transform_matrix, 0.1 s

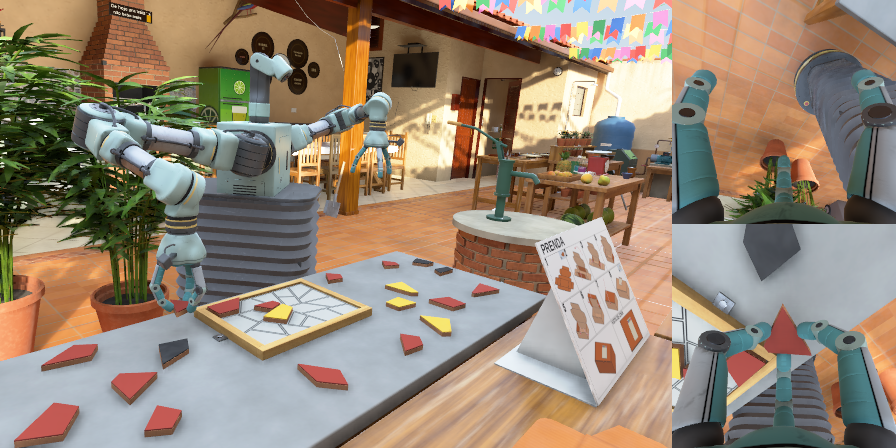R 14 -594 61, 1 -2 -100, -89 45 -1, 32, tips 0 -24 146, 21 12 146, -21 12 146. L 391 280 253, 0 0 -100, 26 -97 0, 142, tips 0 82 147, 71 -41 147, -71 -41 147. Base. Camera 370 -1457 454, -6 97 -23, 100 8 6
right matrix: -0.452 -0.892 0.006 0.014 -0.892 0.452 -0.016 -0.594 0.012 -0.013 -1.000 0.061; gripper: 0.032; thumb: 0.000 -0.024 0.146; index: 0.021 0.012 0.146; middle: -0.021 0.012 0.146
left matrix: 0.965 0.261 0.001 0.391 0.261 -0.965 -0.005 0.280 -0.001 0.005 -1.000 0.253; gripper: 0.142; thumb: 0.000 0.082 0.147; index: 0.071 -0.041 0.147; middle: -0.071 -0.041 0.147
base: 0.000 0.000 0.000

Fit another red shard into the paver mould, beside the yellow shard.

right matrix: -0.868 -0.497 0.013 0.073 -0.497 0.867 -0.031 -0.588 0.004 -0.033 -0.999 0.062; gripper: 0.017; thumb: 0.000 -0.018 0.145; index: 0.014 0.009 0.143; middle: -0.014 0.008 0.143
